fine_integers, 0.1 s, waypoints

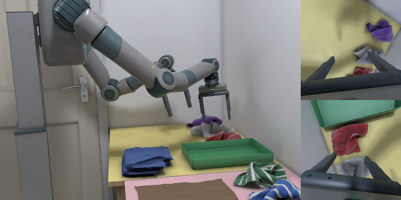R 733 -73 879, 15 6 -99, -85 52 -10, 109. L 614 99 901, 23 -7 -97, 93 32 19, 127. Base. Camera -46 -1543 1267, 29 94 -17, 95 -30 -5
73334,-7302,87889,-14635,25948,-411,10852,61370,9917,90115,17114,23601,1180,12651,0,0,0

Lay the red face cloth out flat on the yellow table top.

73939,-6667,85034,-18155,24105,-757,10552,61362,9907,90125,17121,23486,1219,12651,16,27,0
